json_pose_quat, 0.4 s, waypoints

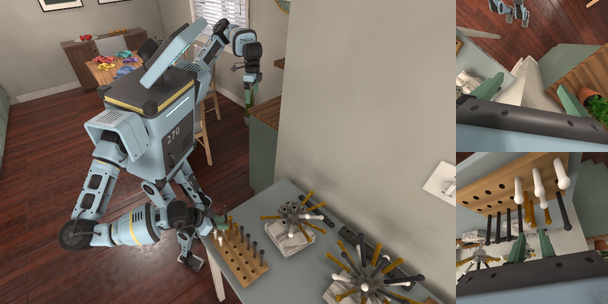R 413 -261 949, 53 51 -68, -73 68 -6, 27. L 340 291 1216, 0 0 -100, 0 100 0, 110. Base. Camera 678 -714 1742, -34 69 -64, 92 39 -6
{"right": {"position": [0.413, -0.261, 0.949], "rotation": [0.374, -0.377, 0.837, 0.134], "gripper": 0.027}, "left": {"position": [0.340, 0.291, 1.216], "rotation": [0.001, -0.001, 1.000, 0.000], "gripper": 0.110}, "base": [0.000, 0.000, 0.000]}

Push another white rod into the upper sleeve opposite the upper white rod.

{"right": {"position": [0.379, -0.247, 0.909], "rotation": [0.248, -0.354, 0.896, 0.100]}}
